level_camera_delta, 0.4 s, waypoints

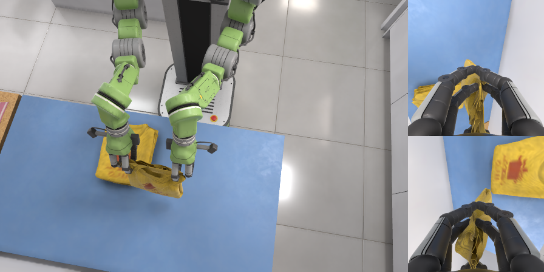R -243 912 199, -5 90 -42, 12 43 90, 0, tips 18 -3 147, 18 6 148, -18 3 146, -18 -15 145. L -66 912 175, -5 91 -42, -13 -42 -90, 0, tips 18 2 147, 18 -7 148, -18 0 145, -18 19 145. Base. Camera 2000, -1 95 30, 100 1 0

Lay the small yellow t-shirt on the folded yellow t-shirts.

R500500500t500526484i500462474m500468478r500532483 L500500500t500475484i500537475m500528480r500470486 B501482500
